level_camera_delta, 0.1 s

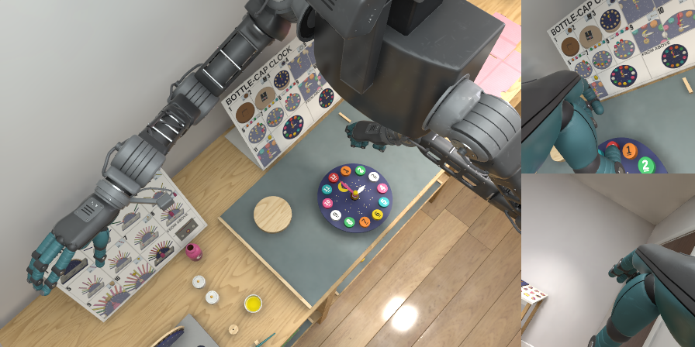R -382 790 180, -40 67 -62, -44 -74 -52, 96, tips 15 -12 123, 21 106 124, 4 106 125, -13 107 122. L 204 1237 642, -2 100 0, 89 2 -46, 29, tips 16 -16 107, 16 -78 107, 7 -44 74, -10 -41 66. Base. Camera 1439, -7 91 41, 100 8 0

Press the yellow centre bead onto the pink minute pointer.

R500500500t500500500i500500500r500500500 L503494515500500498501t499501500i501499500m500500500r500500499
